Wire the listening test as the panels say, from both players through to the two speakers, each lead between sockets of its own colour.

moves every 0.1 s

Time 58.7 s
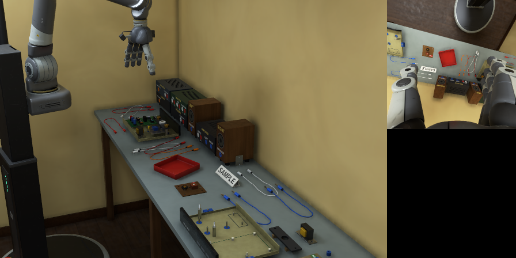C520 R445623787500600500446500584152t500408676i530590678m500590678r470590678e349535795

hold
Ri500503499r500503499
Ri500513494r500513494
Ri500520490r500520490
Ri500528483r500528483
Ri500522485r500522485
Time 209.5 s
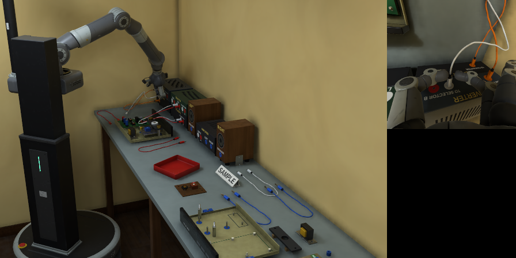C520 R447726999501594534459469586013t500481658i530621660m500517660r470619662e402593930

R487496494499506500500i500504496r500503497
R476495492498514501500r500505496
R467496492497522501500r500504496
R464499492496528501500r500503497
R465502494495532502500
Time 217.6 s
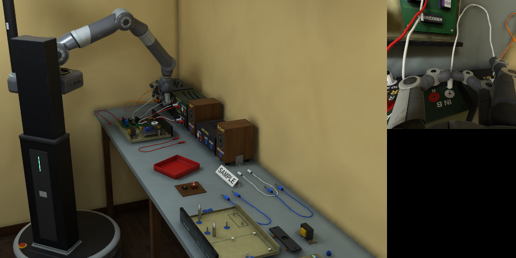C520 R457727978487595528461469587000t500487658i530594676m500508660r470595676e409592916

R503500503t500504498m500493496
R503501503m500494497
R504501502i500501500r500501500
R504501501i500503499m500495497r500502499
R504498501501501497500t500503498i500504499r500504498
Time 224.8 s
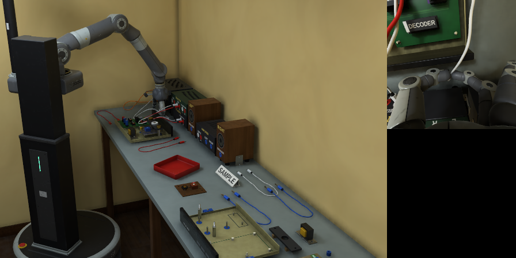C520 R453746978503600504480496598000t500487659i530622659m500510661r470625657e397602941

R499498501t500505499m500493499
R500494500t500503497i500502498m500494496
R500489499t500506496i500498501m500490494r500496504
R500484500t500509494i500494505m500486491r500492507
R500481500i500492506r500491507
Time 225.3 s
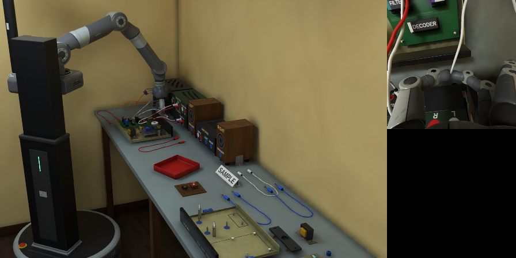C520 R453742978503600505479496598000t500487659i530617664m500508661r470621660e396598940

R499483500i500494505r500490508
R500488500i500496503r500492506
R500494500i500498501r500492505
Ri500498501r500495503
Rr500496502
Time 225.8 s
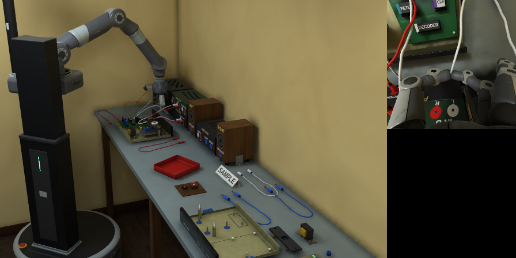C520 R453736978503600504479496598000t500487659i530608670m500508661r470608670e395594939

Ri500496502r500494504
Ri500495503r500493504
R500496500i500495503
R500491500i500495503r500498501
R499481499r500498501
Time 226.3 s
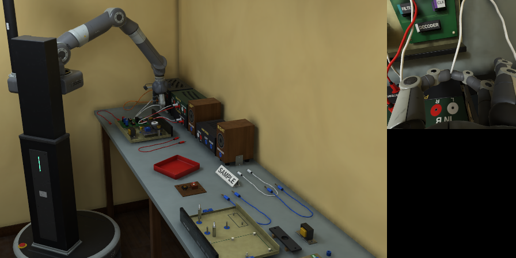C520 R453734978503600505480496598000t500487659i530603673m500508661r470601674e395592939

R498472499
R495466501499504500500
R490465501499508501500
R481471504500511501500r500499500
R473478506500514501500
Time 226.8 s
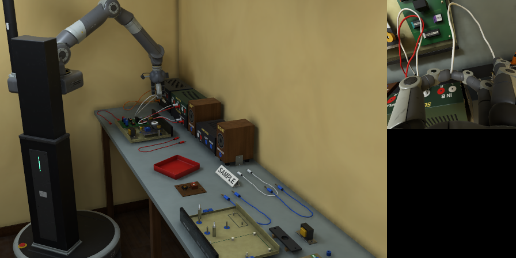C520 R449718978503600504490496599000t500487659i530601674m500508661r470599675e387579937

R467484508499514501500r500498500e471481512
R465487509499513501500r500497501
R464491510500513501500r500497501
R465496510500513501500
R465504511499512501500
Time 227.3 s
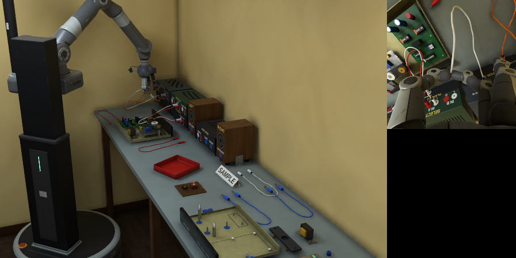C520 R430712983503600503516496599000t500487659i530601674m500508661r470595676e372570942

R465511513499511501500
R466514514500510500500
R467515513500510500500
R468517513500510501500
R469519512500510501500
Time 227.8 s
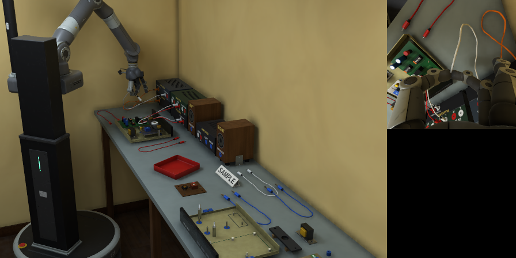C520 R411719990503600502536497593000t500487659i530601674m500508661r470595676e362572951

R473523512500512501500
R477527511500514500500
R482531509501515500500
R486534508501516500500
R489536507501517501500
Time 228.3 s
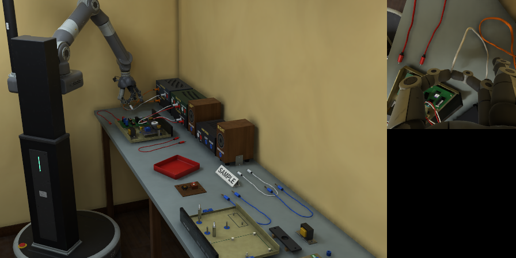C520 R399735996503600502560497580000t500487659i530601674m500508661r470595676e356583960

R489535508501518501500
R489532510501513500500e492528516
R489529511501506500500
R491522508
R495514505
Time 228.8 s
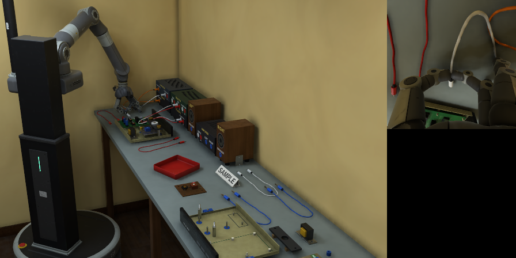C520 R393752999502600502575497567000t500487659i530601674m500508661r470595676e353597968

R497506502
R497503501500500500500
hold
hold
hold
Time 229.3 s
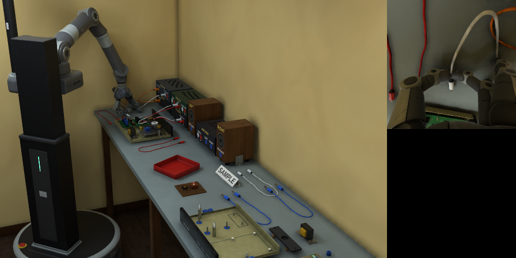C520 R393753999503600503575495566000t500487659i530602674m500508661r470596675e353598968

hold
R500500500499499501500t500506495i500502498m500490493r500503499
R500495500t500500498i500512492m500499497r500511495
R500490500t500494499i500519487m500507499r500518490
R501488499t500493500i500519486m500510500r500520487
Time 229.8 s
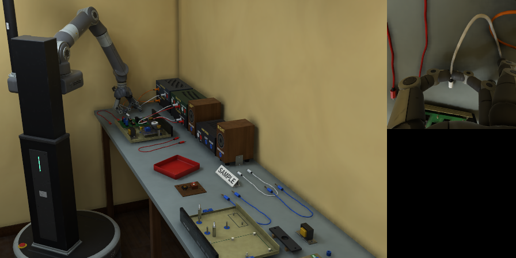C520 R393751999503600503575496566001t500486658i530612667m500510660r470606671e352596968

R502489497500500500500t500493500i500512490m500510500r500515489
R505489492t500496500m500505500r500512490
R507488488500500499500i500505496
R506491488
R504496491m500499500
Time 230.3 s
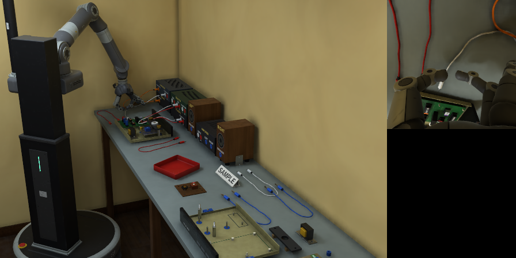C520 R395745997504600503575495566015t500480657i530623658m500518660r470624657e354590965

R503499496501500500500i500501499
Rt500501500
R500500499
hold
hold
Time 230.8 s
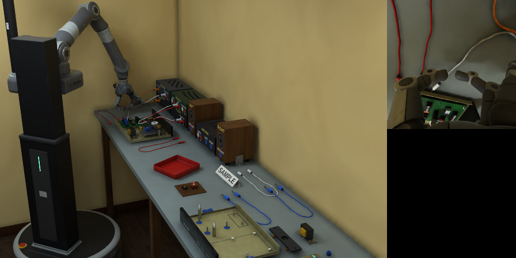C520 R396745996504600504575494566014t500480657i530625657m500517660r470624657e355589964

hold
R500498497
R499495493499502500500
R498489485499506500500
R499485477500511500500
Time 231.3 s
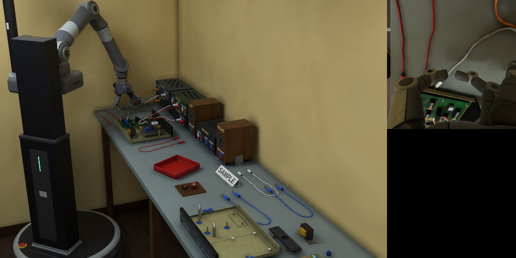C520 R395743993504600503577495563014t500481657i530625657m500517660r470624657e354586963

R502490467500518501500
R504498463499522502500
R505507470499518501500
R504512480499511501500
R502511488499505500500
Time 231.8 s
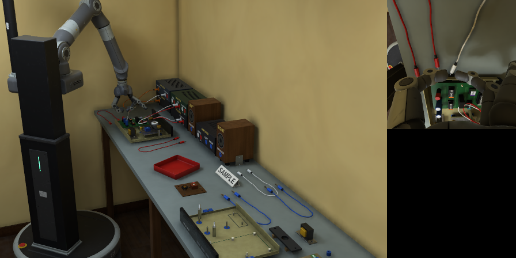C520 R397743977503600501593497536013t500481657i530625657m500517660r470624657e360583959

R501506494
R500502497
hold
hold
R502502502
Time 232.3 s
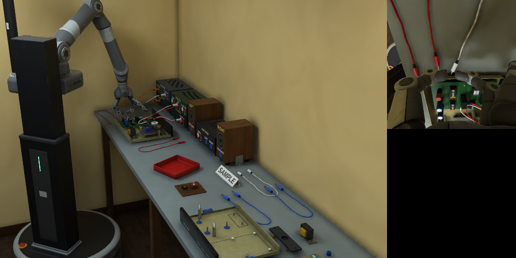C520 R398744975504600501594496535013t500481657i530625657m500517660r470624657e361584959

R503504505
R505509508500500501500
R506514510
R505519507
R503519506t500504500m500496500
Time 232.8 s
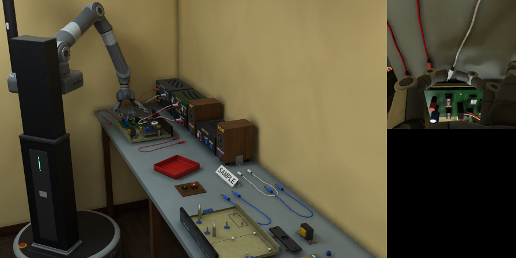C520 R400750979503600500594497535013t500481657i530625657m500517660r470624657e362591962

R501514503m500495500
R500509502t500504500m500495500
R500504501t500504500m500495500
R500501500m500495500
Rt500498500m500495500
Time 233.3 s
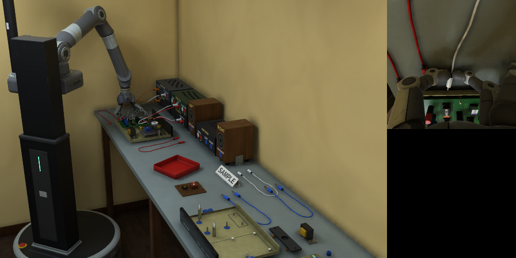C520 R400755980503600501594497535002t500486658i530625657m500511660r470624657e364595963

Rt500500499i500499501m500497498r500499501
R500499499t500503499i500495505m500495497r500495504
R500497499i500493506r500493506
R500494500i500493506r500492506
R500490500t500504498i500494504m500496498r500492506
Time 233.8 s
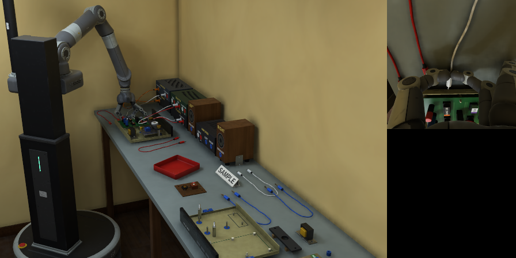C520 R400754980503600501594497535000t500486658i530617664m500508659r470618662e364593963

R501485499i500496503m500495498r500492506
R501483499t500505497i500496503m500494497r500492505
R501486499i500498501m500493496r500492505
R501491499t500506497i500499501m500492496r500492505
R500496500t500504498i500499501m500494497r500492504
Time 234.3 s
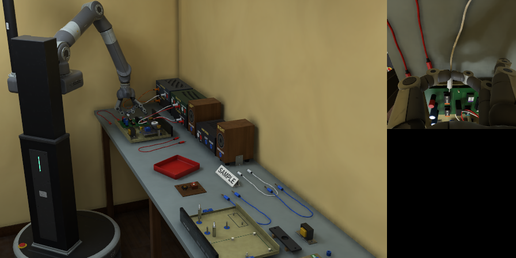C520 R401747979503600501594497535000t500487657i530607671m500508659r470606670e361588961

Rt500503499m500495498r500492504
R499500501r500493504
Ri500501499m500495497
Ri500501499
hold
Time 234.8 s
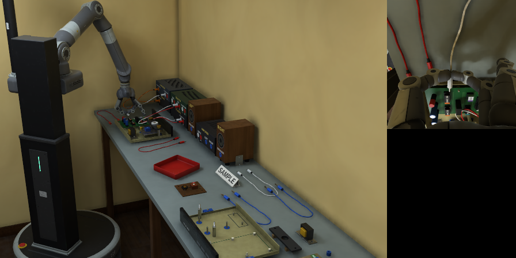C520 R400746980503600501594497535000t500487658i530608670m500508660r470597675e361588961

R500497500500499500500i500498501
R499493500i500496502
R497482499501496500500
R496469497501491499500i500496502r500501500
R497455496501485498500i500495502
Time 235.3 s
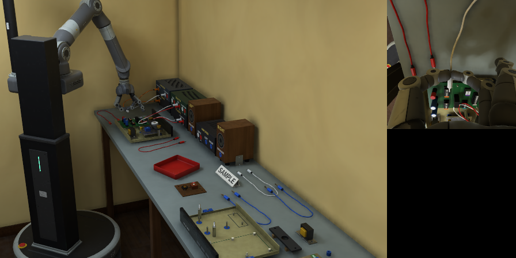C520 R399738979504600502591496542000t500487658i530604672m500508660r470597675e359580958

R499444496501477497500t500504498i500495503m500493496r500499500e482455474
R507443496502471497500i500494503m500492495e490456467
R519450496503466497500t500505497i500495502m500491494r500498501
R530464496503465497500t500506497i500497501m500490494r500499501
R537481498504467497500i500498501m500489493
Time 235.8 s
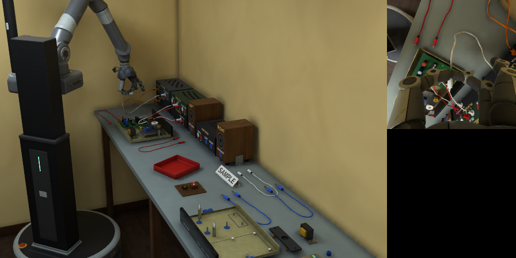C520 R406711978507599511554487583000t500487658i530596676m500508660r470596676e359559939

R539493500505469498500r500498500
R540502500505471499500t500507496i500498501e544509476
R540509499505473499500
R542514500505473500500
R549519499506472500500
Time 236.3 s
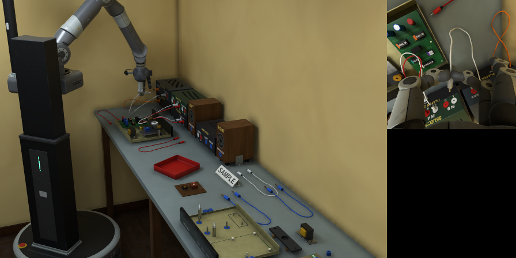C520 R428713978500598521501479598000t500487658i530595676m500508660r470594676e384565926

R553523498507473500500
R550525498506477501500
R543523499505482501500
R531518500504488501500
R522512500502494500500
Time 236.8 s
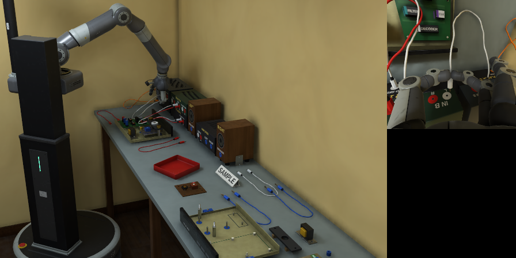C520 R452725978488595528464469588000t500487658i530595676m500508660r470594676e407588916

R513507500501497499500
R506504500t500506497m500491495r500500501
Rt500504498i500499500m500494497
R500500501500500500500t500503498i500501499m500495497r500501500
Ri500502499r500502499
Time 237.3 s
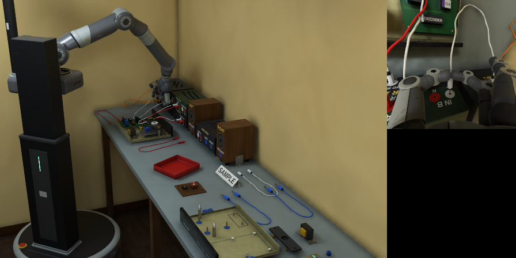C520 R456727978487595528462469587000t500487658i530594676m500508660r470595676e409592916

Ri500503499
R500500500t500503499i500503499m500496498r500503498
R502499501t500502499i500505498r500505498
R503499502i500507497m500497498r500507496
R503500502i500508495r500508496
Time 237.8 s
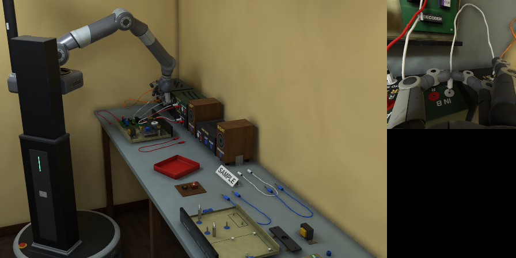C520 R457727978487595528462469587000t500487658i530600674m500508660r470601674e409592916

R504501502i500507496r500507496
R504502502i500506496r500506497
R503501502501500499500r500504497
R502498501502500497500
R502494500502500494500
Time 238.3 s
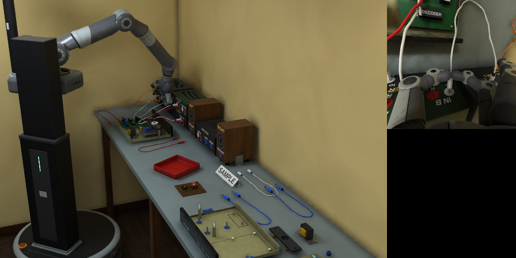C520 R458728979489595530461468587000t500487658i530609669m500509660r470608669e409593916

R502493500503501493500i500502499r500502499
R502494500503501494500
R503496500503501494500
R504498500503501493500t500503498i500499501m500496498r500499501
R506498502i500497502r500497502
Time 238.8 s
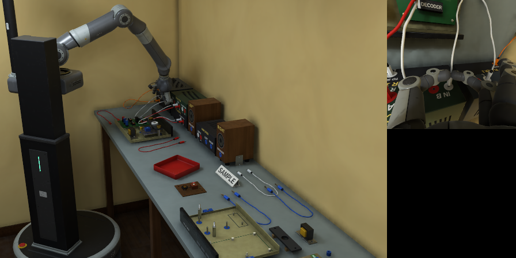C520 R459725979501594535459469586000t500486659i530610668m500509660r470610668e408587912

R507498503501500498500i500496502r500496502
R507499503r500496502
R509498503i500498501
R511498503
R513497504
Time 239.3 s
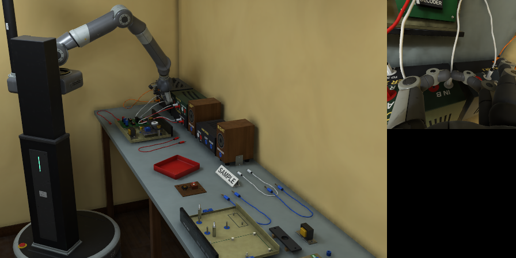C520 R460725979501594535459469586000t500486659i530606670m500509660r470606670e408588912

R514497505
R513497505
R515496505
R517496506
R519495507
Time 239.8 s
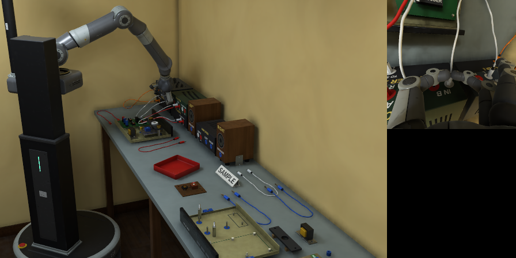C520 R461726980501594535459468586000t500486658i530606670m500509660r470606670e409589913

R521495508
R502502501500500500500
hold
hold
hold
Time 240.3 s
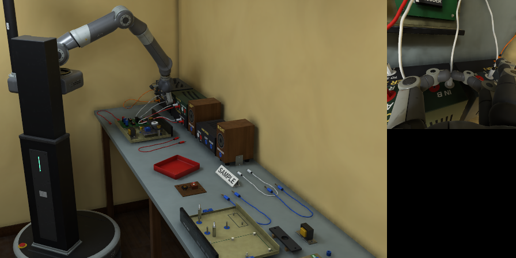C520 R461726980500594535460468586000t500486658i530606670m500509660r470606670e409589913

hold
hold
R500500501i500501499m500497498r500501500
R498500499t500499499i500508495m500501499r500509495
Rt500495500i500516489m500507500r500516489
